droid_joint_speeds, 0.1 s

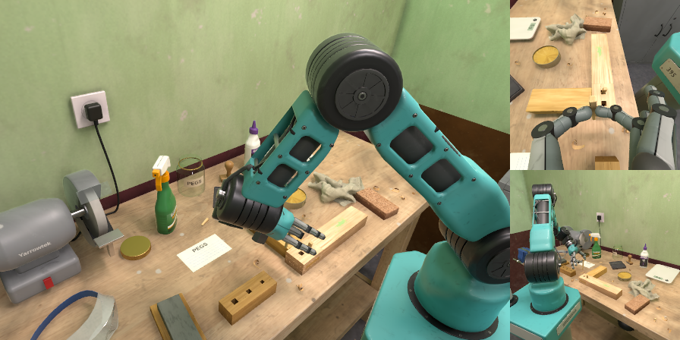R joints -34 44 116 49 50 -163, 359 29 935, -20 -72 -67, -97 24 3, 3, tips 0 -11 108, 19 69 120, 0 7 110, -19 70 120. Camera 148 597 1466, 41 -73 -54, -85 -52 7

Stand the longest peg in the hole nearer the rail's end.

[-0.06, 0.12, 0.25, 0.09, -0.07, 0.21, 1.00, 0.000, 0.000, 0.000, 0.000, 0.022, -0.011, 0.000, 0.000, 0.000, 0.000, 0.021, -0.011]
